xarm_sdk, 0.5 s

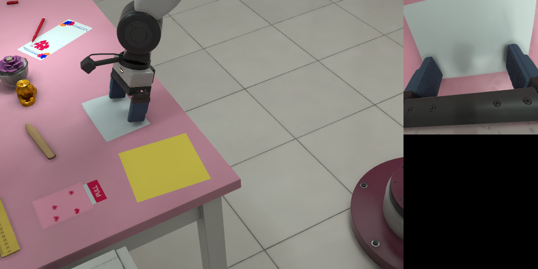R 785 500 769, 23 25 -94, 74 -67 0, 94. Camera 263 1387 1539, 28 -70 -66, -95 -30 -8
arm.set_servo_cartesian([784.9, 500.0, 769.0, 180.0, -19.7, 47.6])
arm.set_gripper_position(850)

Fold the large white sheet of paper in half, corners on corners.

arm.set_servo_cartesian([741.0, 470.9, 843.8, 179.7, -19.8, 47.7])
